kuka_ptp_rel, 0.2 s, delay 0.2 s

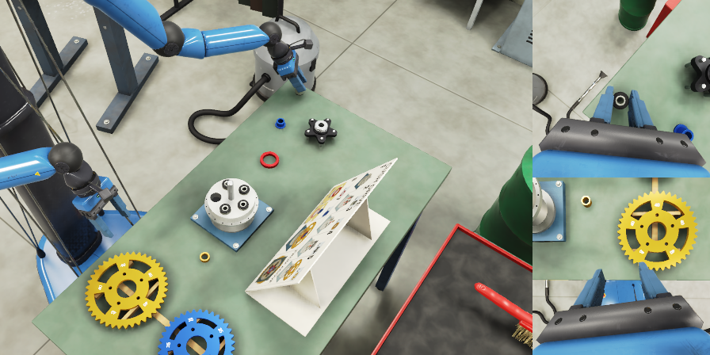R joints -37 -23 127 -16 -84 -147, 343 -95 999, 43 -2 -90, 4 -100 4, 60. L joints 52 26 57 16 -58 146, 485 658 926, 45 20 -87, 41 -91 0, 29. Torso joints 845. Base. Camera 1013 -506 2179, -28 50 -82, 86 51 1

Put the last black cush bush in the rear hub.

L: PTP_REL {A1 -1.55, A2 -3.59, A3 8.74, A4 -0.31, A5 -5.10, A6 -0.75}
L: GRIP(0.3)
